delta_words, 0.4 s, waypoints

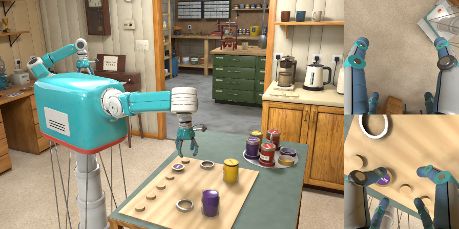R 51 671 1405, 4 100 2, -61 4 -79, 69, tips 0 -41 123, 41 0 123, 0 41 123, -41 0 123. L -560 448 2025, 0 100 0, 76 0 -64, 126, tips 0 73 123, 73 0 123, 0 -73 123, -73 0 123. Base. Camera 1645, -1 33 95, 100 3 0

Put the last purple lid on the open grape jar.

R left 46 down 43 away 59 tipnear 1 ccw 11 tipleft 2 open 1t500500500i500500500m500500500r500500499 L right 0 B500500500
